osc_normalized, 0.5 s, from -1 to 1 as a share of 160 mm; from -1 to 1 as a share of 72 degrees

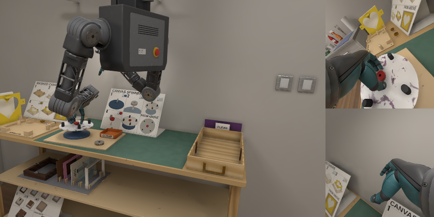R 515 -249 388, 52 6 -85, 50 -83 25, 48, tips 15 3 124, 15 90 125, 6 44 74, -10 40 66. L 442 20 96, 1 0 -100, -89 -46 -1, 43, tips 14 -18 124, 24 -76 125, 6 -76 125, -10 -40 64. Base. Camera -767 862 533, 55 -81 -23, -82 -57 5

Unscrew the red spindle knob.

[0.000, 0.000, 0.000, 0.000, 0.000, 0.000, -0.01, 0.000, 0.000, 0.000, 0.000, 0.000, 0.000, 0.000, 0.000, 0.000, 0.000, 0.000, 0.000, -0.005, -0.004, 0.006, 0.006, 0.001, -0.823, 0.11, 0.000, 0.000, 0.000, 0.000, 0.000, 0.000, 0.000, 0.000, 0.000, 0.000, 0.000, 0.000, 0.000, 0.000, 0.000]
